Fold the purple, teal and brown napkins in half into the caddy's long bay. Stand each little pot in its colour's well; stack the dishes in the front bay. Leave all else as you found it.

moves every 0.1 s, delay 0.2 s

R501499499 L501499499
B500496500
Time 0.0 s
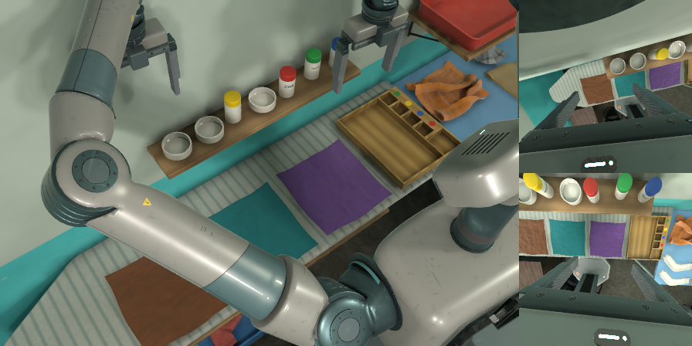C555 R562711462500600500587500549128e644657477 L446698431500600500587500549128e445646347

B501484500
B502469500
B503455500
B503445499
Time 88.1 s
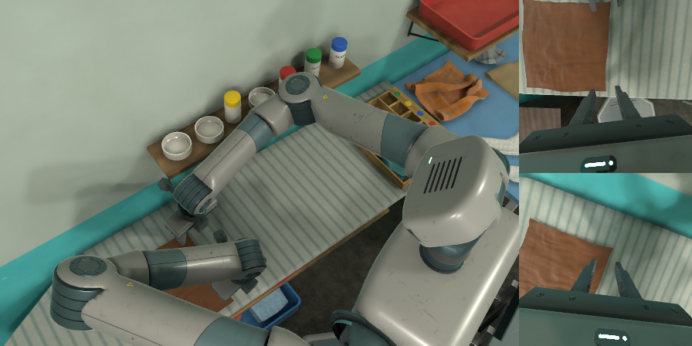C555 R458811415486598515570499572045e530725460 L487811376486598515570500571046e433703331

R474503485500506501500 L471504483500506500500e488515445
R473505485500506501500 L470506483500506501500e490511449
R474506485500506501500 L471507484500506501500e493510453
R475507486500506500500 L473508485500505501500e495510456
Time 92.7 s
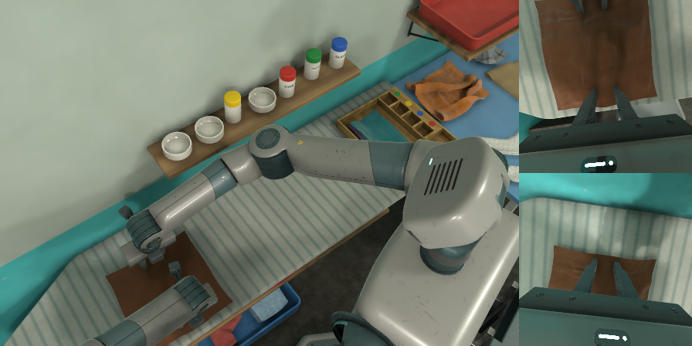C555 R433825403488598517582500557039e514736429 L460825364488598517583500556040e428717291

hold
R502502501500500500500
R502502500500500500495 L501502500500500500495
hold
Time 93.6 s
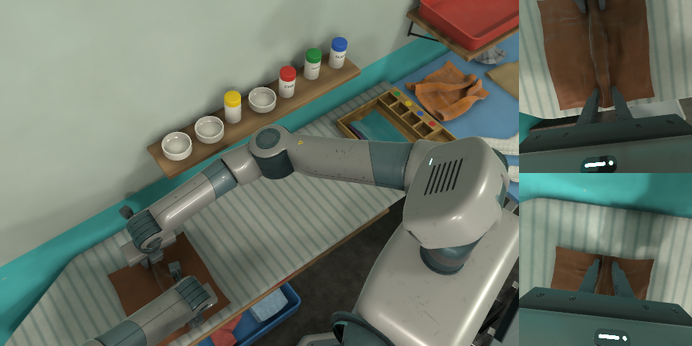C555 R433825403488598517582500557024e514736430 L460825364488598517583500556025e428717291

hold
R502502501500500500495 L501502499500500500494
hold
hold
hold
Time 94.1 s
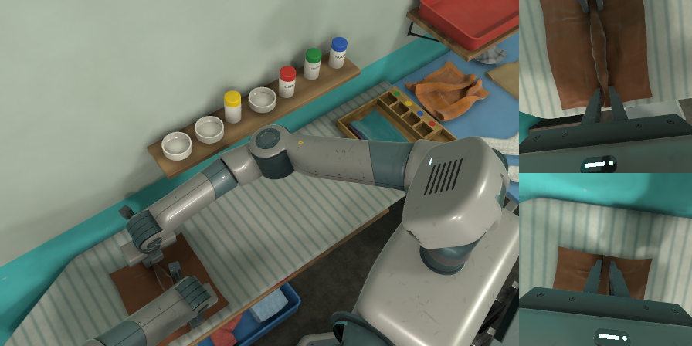C555 R433825403488598517582500557019e514736430 L460825364488598517582500557019e428717291

R502502501500500500495 L501503499500500500495
hold
L502502500
hold
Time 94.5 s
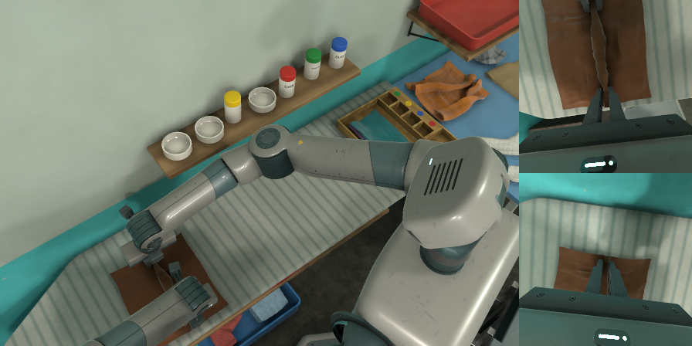C555 R433825403488598517582500557015e514736430 L460825364488598518582500557014e428717291

hold
hold
R501502500500500500495 L502503499499500500495
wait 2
L501502499
R502501500500500500495 L501502499500500499495
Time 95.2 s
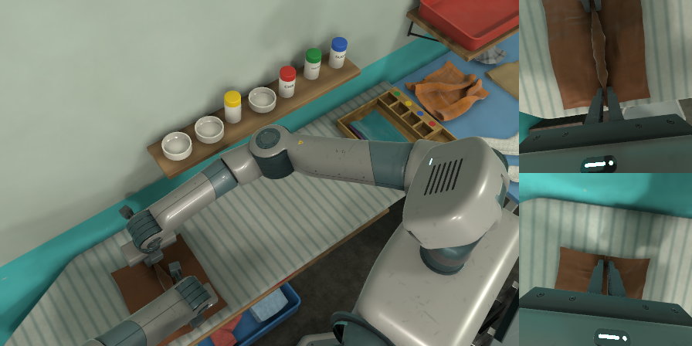C555 R433825403488598517582500557011e514736430 L460825364488598517582500557010e428717291

R502502500500500500495 L501502499500500499495
R502502501500500500495 L501502499
R502502501500500500495
L501503499
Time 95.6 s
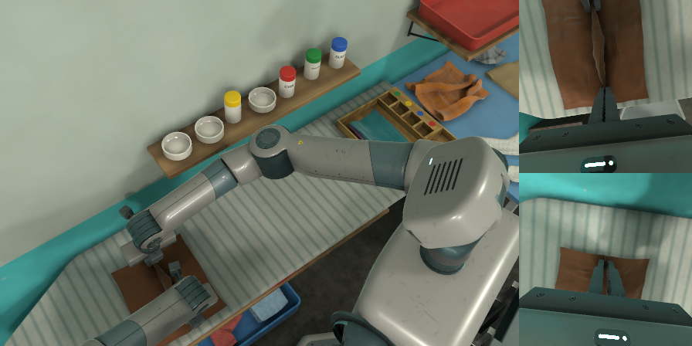C555 R433825403488598517582500557010e514736430 L461825364488598517582500557002e428717291

hold
hold
L501502499
hold
hold
L501503499
hold
L501502499
hold
hold
L501503499
hold
hold
L501502499
hold
hold
L501503499
hold
L501502499
hold
hold
L501503499
hold
L501502499
hold
hold
L501503499
hold
hold
L501502499
hold
hold
L501503499
hold
L501502499
hold
hold
L501503499
hold
hold
L501502499
hold
hold
L501503499
hold
L501502499
hold
hold
L501503499
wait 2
R502500500 L501501499
R501498500 L501499499
R501494500 L501495499
R502489500 L501490499500500501500
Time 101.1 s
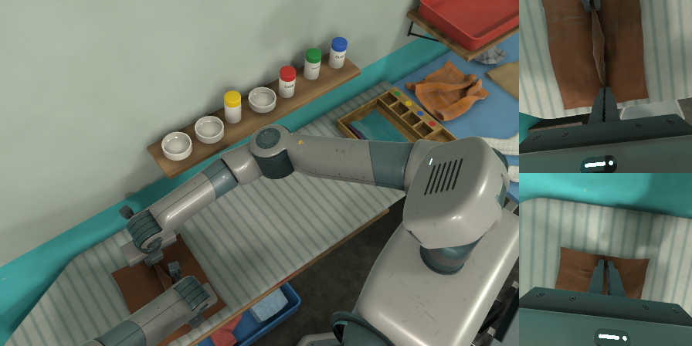C555 R433825403488598517582500557009e514737430 L460825364489598517582499557002e428717291

R502482500 L502483499
R503478500 L503478500
R502473501 L502474500
R502470500 L503471500
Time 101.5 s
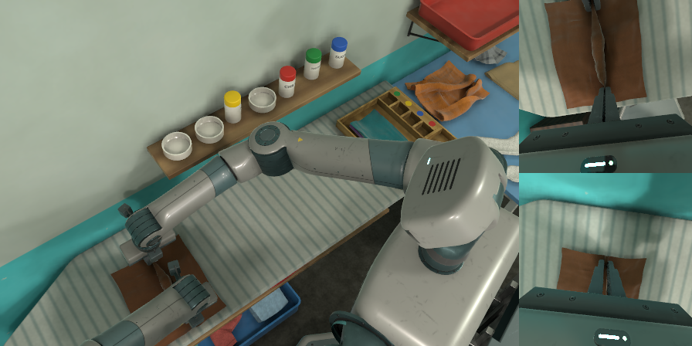C555 R433822403488598517582500557009e514735431 L460822363488598517582500557002e428716290

R502467500 L503468500
R503466499 L503466499
R503466499e497480505 L504466499499499500500e499476498
R504466499500499499500 L505466499e499476499
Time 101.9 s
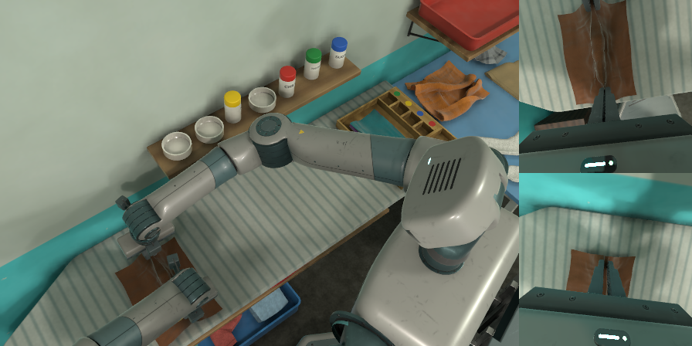C555 R433813403488598517582500557009e514731433 L461813363488598517582500557002e427711289

R505466500 L507466501
R508466501500498499500 L510467503500498500500
R511466503500497499500 L515467505500497500500
R514467504500496499500 L520467508500495500500
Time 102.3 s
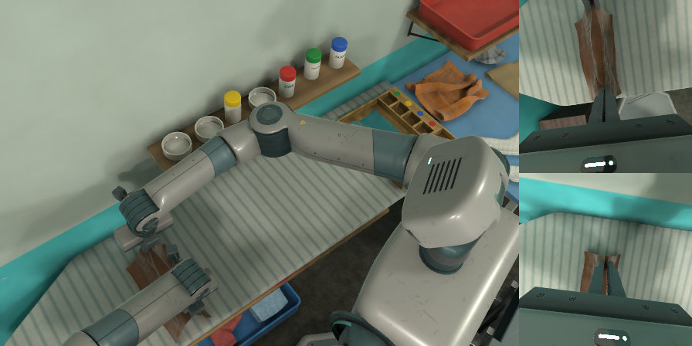C555 R434801403488598517582500558009e514723437 L462801363488598517582500558002e427702288

R517469506500495499500 L524469511500495499500e500482522
R519472507501494499500 L526472513500494499500e501485528
R519478508501494499500 L527478514501494499500e501488529
R518482508501494499500 L526484515501494499500e502491532
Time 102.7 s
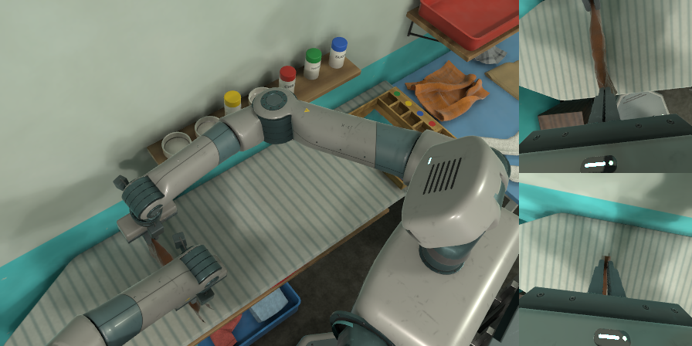C555 R438792404488598517579499561009e515718441 L468792366488598517579500561002e427698292

R518488508500494499500 L526489516501494499500e502496533
R518491508500494499500 L525492516500494499500
R519494509500494499500e511495517 L525494517500494499500
R520495510501494499500e511495516 L526494518501494499500
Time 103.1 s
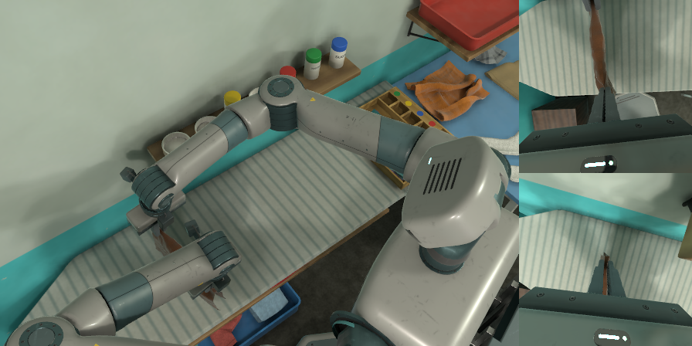C555 R444787407488598517575498566009e518715447 L476787370487598517575498567002e427694302

R520495511501494499500e512495517 L526495519501494499500
R521495511501494499500e512495517 L528496519501494499500
R521496511501494499500 L528496520501494499500
R522496512501494499500 L528496521501494500500
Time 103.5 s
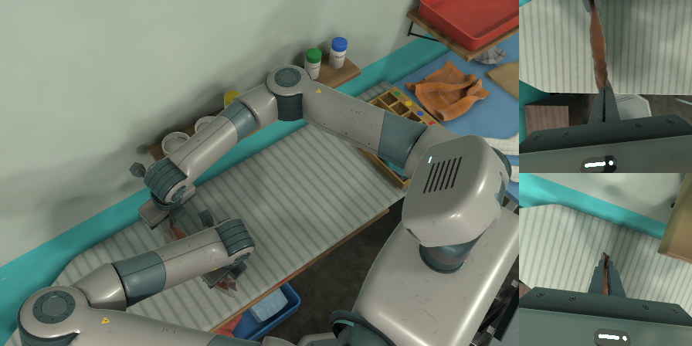C555 R449785410488598517570497571009e522713453 L484786376487598516570497572002e429694314

R522496513501493499500 L529496522501494500500
R523496514501493499500 L530497522501493500500
R524497514501493499500 L531497522501493499500
R524497514501493499500 L532498523501493499500
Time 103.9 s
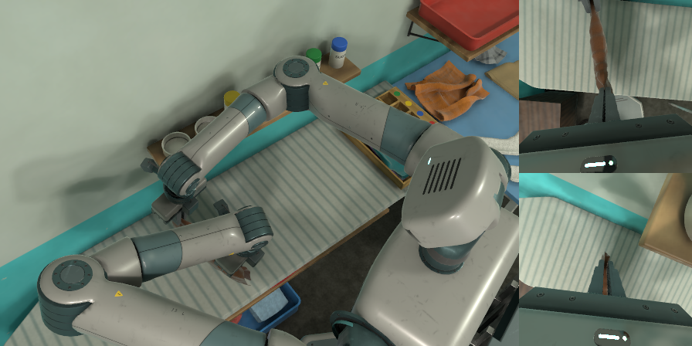C555 R456784414487598517565495576009e526711459 L492785383486598516565496576002e432695327

R523498514501493499500 L531498523501493499500e518505540
R522498514501494499500 L530498523502494499500e519502538
R521498513500494499500 L527498520501494499500e518503533
R519498511500495499500 L524499518501495499500e516502528
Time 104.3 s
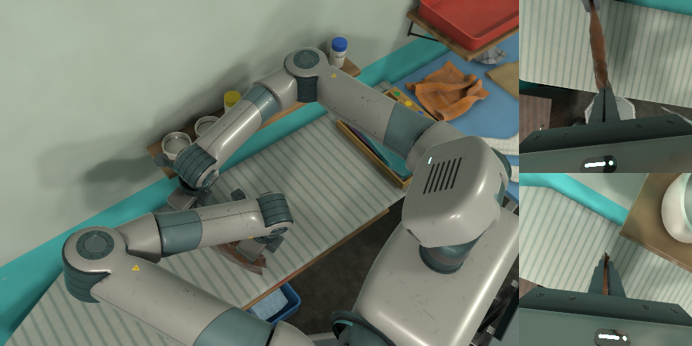C555 R463784418486598517558494581009e532711465 L502784390486598516558495581002e438697341

R516499509500496499500 L521500514501496500500e514504524
R512499507501497499500 L517499512501496500500e513504520
R509499505501498500500 L512499508
R506499503501498500500 L508499505
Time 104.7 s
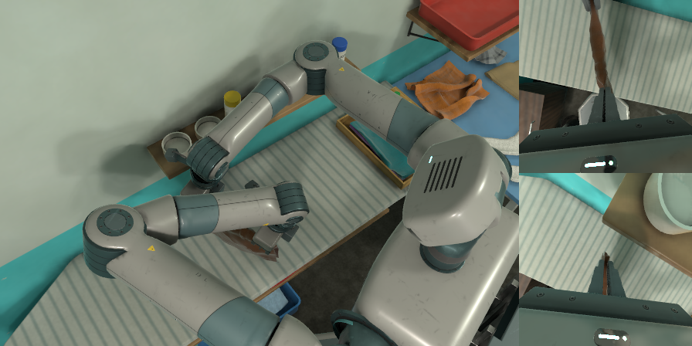C555 R469783422486598516554494584009e538710470 L509784396486598516554494584002e444697352

hold
hold
hold
hold
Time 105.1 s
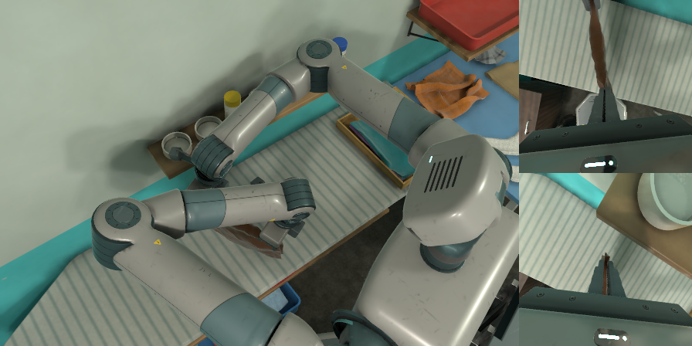C555 R471783423486598517552493585009e539710471 L512784398485598516552494585002e446698356

hold
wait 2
L501500498
hold
hold
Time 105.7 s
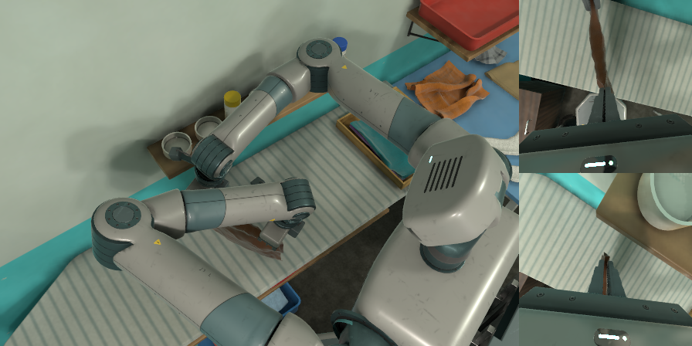C555 R471783423486598517552493585009e540710471 L512784398485598516552494585002e446698356

hold
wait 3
B500499499
B499493492
B497481480
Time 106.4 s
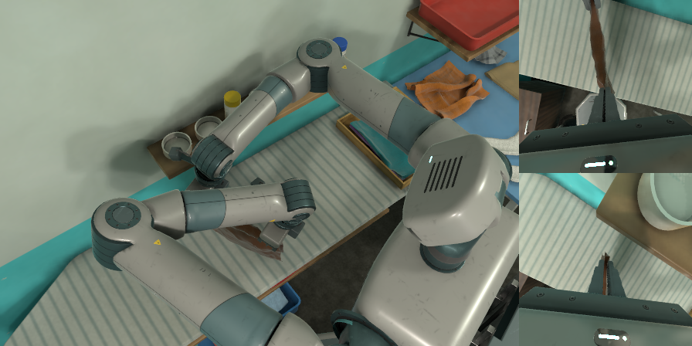C555 R471783423486598517552493585009e540710471 L512784398485598516552494585002e446698356

R502499501 B494466465
B491453452
B489444441
B488439435
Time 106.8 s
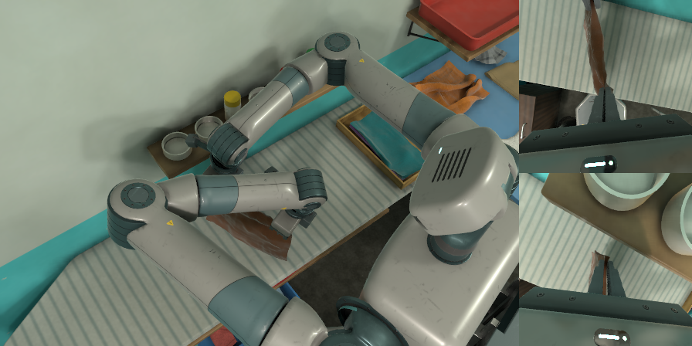C555 R483784436488598518558492581009e552710478 L523784408487598518558493581002e453698368

B487438434
B487440436
B489446441
B491455450
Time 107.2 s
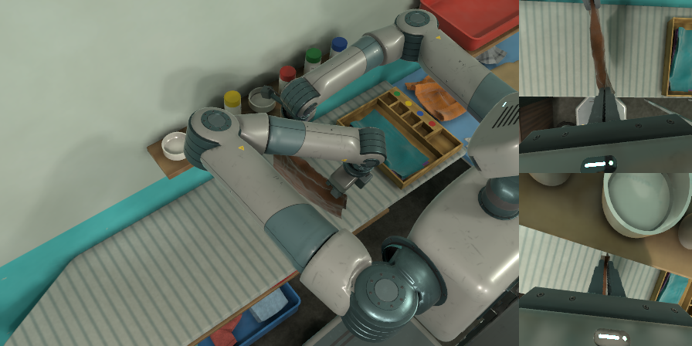C555 R526784471491598519572493569009e599710498 L560784435490598519572494569002e481698407

L498499498 B494466463
B496479478
hold
hold
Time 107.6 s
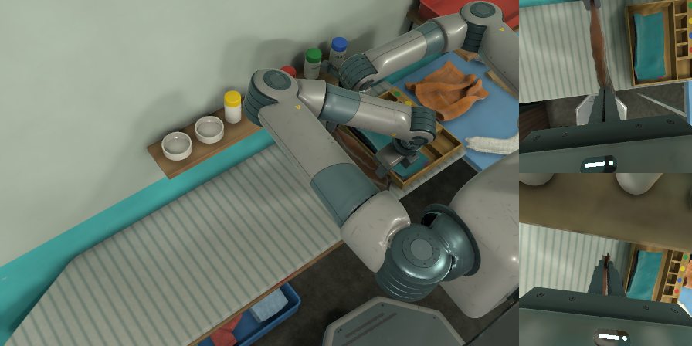C555 R559783488493598520580494559009e638710506 L588784449492598520581494559002e509698433

hold
hold
L505499501500500500500
hold
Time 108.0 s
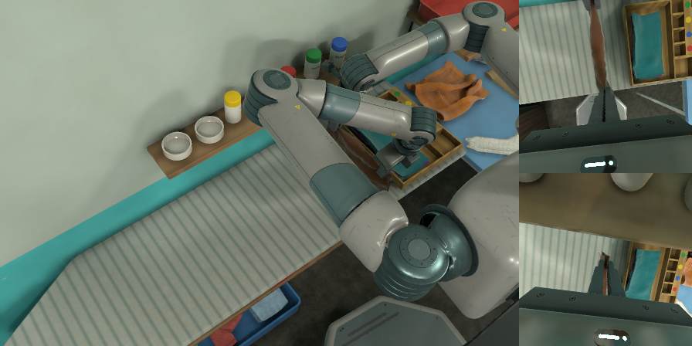C555 R559784488494598521580492559009e641710507 L587784449493598521581493559002e511698435

hold
hold
hold
hold
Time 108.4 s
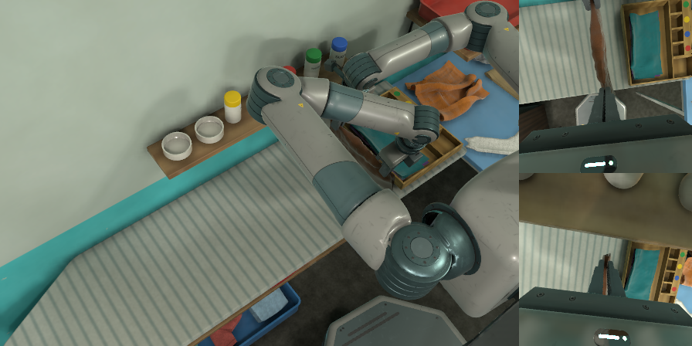C555 R560783489494598521581493559009e642710507 L589784449493598521581494559002e512698436

hold
hold
hold
hold
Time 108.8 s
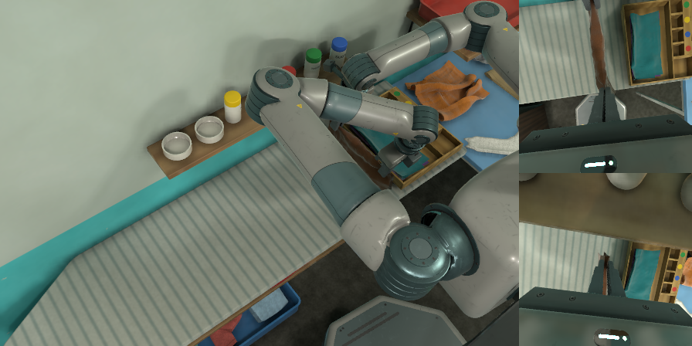C555 R560783489494598521581493559009e642710507 L588784449493598521581493559002e512698436

hold
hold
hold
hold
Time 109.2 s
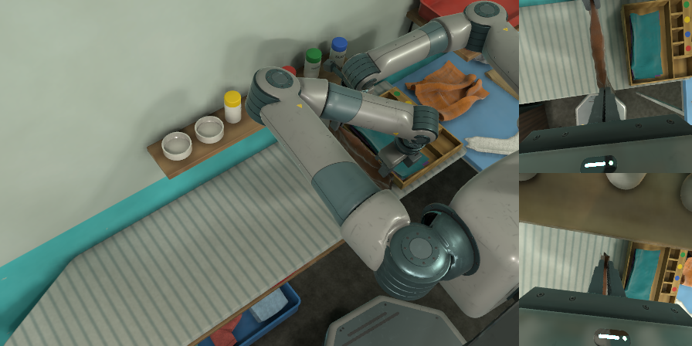C555 R560783489494598521581493559009e642710507 L588784449493598521581493559002e512698436

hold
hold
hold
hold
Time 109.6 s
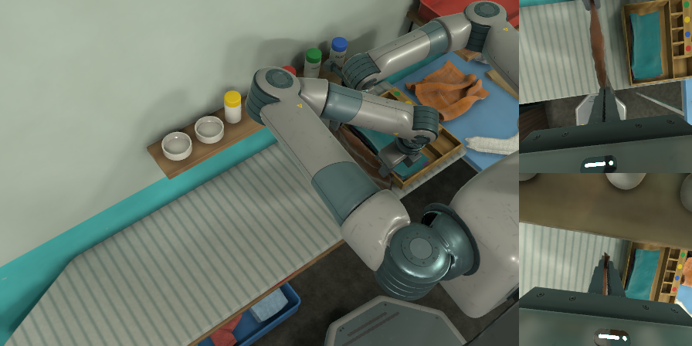C555 R560783489494598521581493559009e642710507 L588784449493598521581493559002e512698436

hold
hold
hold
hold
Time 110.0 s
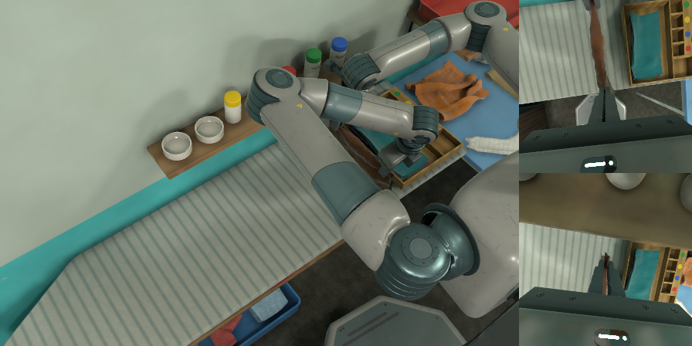C555 R560783489494598521581493559009e642710507 L588784449493598521581493559002e512698436

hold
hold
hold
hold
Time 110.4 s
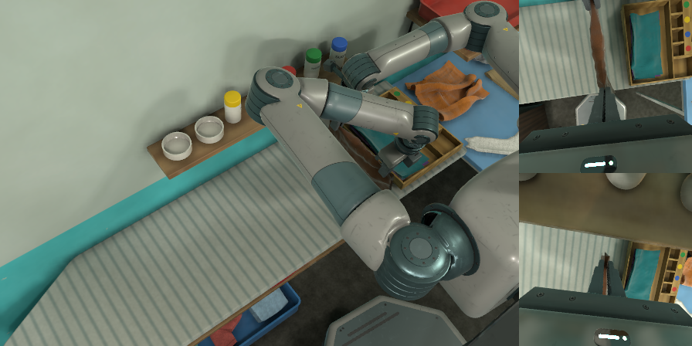C555 R560783489494598521581493559009e642710507 L588784449493598521581493559002e512698436

R501499500 L502499500
R503499501 L503499501
R505499503 L505499502
R508499504 L507498504
R511498507501500499500 L511498507501500499500
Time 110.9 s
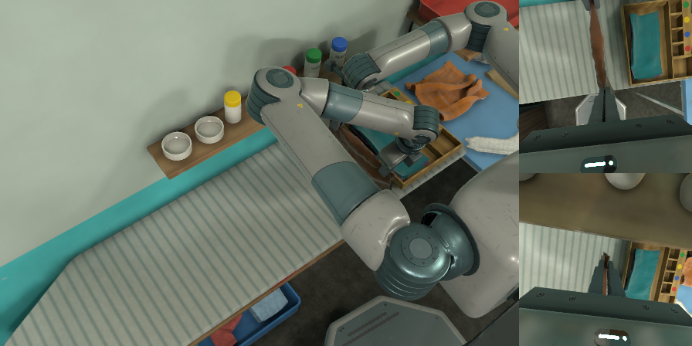C555 R560783489494598521581493559009e643710507 L589784450493598521581493559002e512698436

R514498509 L514498509
R517498512502500498500 L517498512501500498500
R519499514 L519497514502500498500
R521499516502500498500 L522497516502500497500
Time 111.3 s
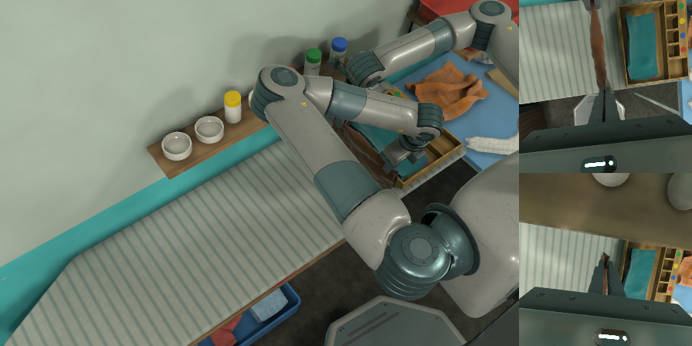C555 R564783492495598522580491559009e647709508 L593784453494598521581492559002e515699438

R523498517502500498500 L523497518
R524498518502500498500 L524498519502500497500
R524498518502500497500 L524498519
R524499519502500497500e521496504 L524499519503500497500
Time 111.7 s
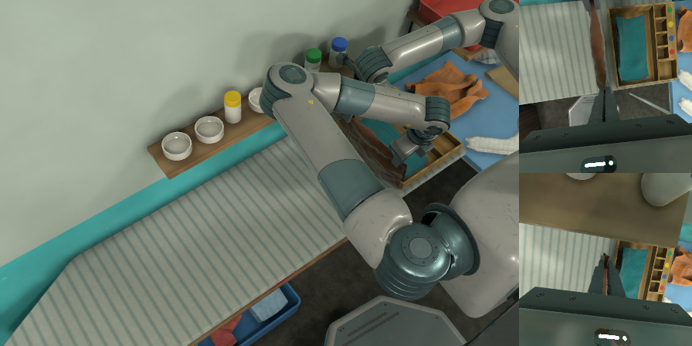C555 R570783497496597523580489559009e651709509 L599783458496597523580490559002e519699440

R524499519502500497500e519495503 L524498519503500497500
R524499519502500497500e520496503 L523499519503500497500
R523498519502500497500e521497503 L523498519502500497500
R523498519502500497500e519498502 L523499519502500497500
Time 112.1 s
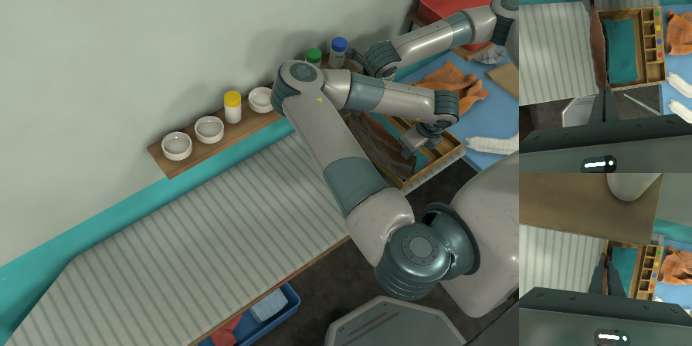C555 R578783503499597525580486559009e658708511 L607783464499597525580486558002e524701443

R523498519502500497500e519497502 L523498520502500497500
R523499519503500497500e520495502 L523499520503500497500
R523500519503500497500 L523500519503500497500
R523500520503500497500 L523500520503500496500
